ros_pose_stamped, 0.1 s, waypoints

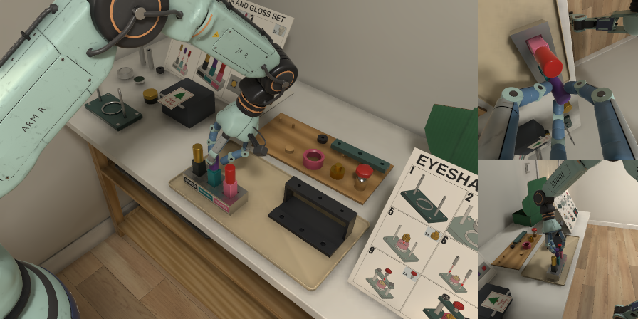R 474 49 120, -36 29 -89, -68 57 46, 22, tips 0 -19 147, 17 9 146, -16 9 146. Base. Camera 50 -519 766, 48 55 -68, 76 -65 0
pose: {position: {x: 0.4741, y: 0.0492, z: 0.1201}, orientation: {x: 0.411, y: -0.880, z: -0.212, w: 0.105}}
gripper: {position: 0.0220}
thumb: {thumb_x: 0.0000, thumb_y: -0.0194, thumb_z: 0.1468}
index: {index_x: 0.0165, index_y: 0.0091, index_z: 0.1463}
middle: {middle_x: -0.0164, middle_y: 0.0092, middle_z: 0.1465}
base: {forward: 0.0000, left: 0.0000, turn_left: 0.000}

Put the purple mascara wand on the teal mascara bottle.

pose: {position: {x: 0.4742, y: 0.0491, z: 0.1201}, orientation: {x: 0.411, y: -0.880, z: -0.212, w: 0.105}}
gripper: {position: 0.0103}
thumb: {thumb_x: 0.0000, thumb_y: -0.0246, thumb_z: 0.1467}
index: {index_x: 0.0063, index_y: 0.0109, index_z: 0.1398}
middle: {middle_x: -0.0064, middle_y: 0.0111, middle_z: 0.1400}
base: {forward: 0.0000, left: 0.0004, turn_left: 0.000}
